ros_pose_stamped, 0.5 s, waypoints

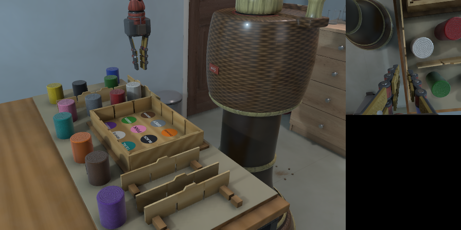R 410 -227 902, -1 0 -100, 100 7 -1, 17. Base. Camera 757 877 1257, -36 -81 -45, -91 41 0
pose: {position: {x: 0.4099, y: -0.2271, z: 0.9018}, orientation: {x: -0.684, y: -0.730, z: 0.005, w: 0.002}}
gripper: {position: 0.0166}
base: {forward: 0.0000, left: 0.0000, turn_left: 0.000}

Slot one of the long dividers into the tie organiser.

pose: {position: {x: 0.4203, y: -0.2200, z: 0.8896}, orientation: {x: -0.668, y: -0.744, z: 0.000, w: 0.000}}
base: {forward: 0.0001, left: -0.0002, turn_left: -0.001}
